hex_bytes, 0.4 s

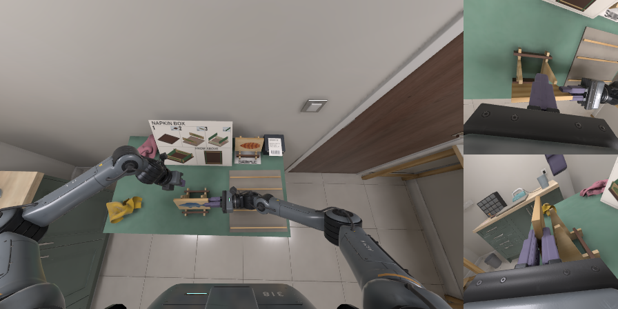R -116 807 66, -100 8 -4, -1 30 96, 11. L -227 734 145, 26 97 0, 97 -26 1, 0. Base. Head 0 69. Camera 1802, 0 93 36, 100 0 0

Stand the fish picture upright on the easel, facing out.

73389D8697FC8167ADFF38017FC7FE800800800FF5800800800800800
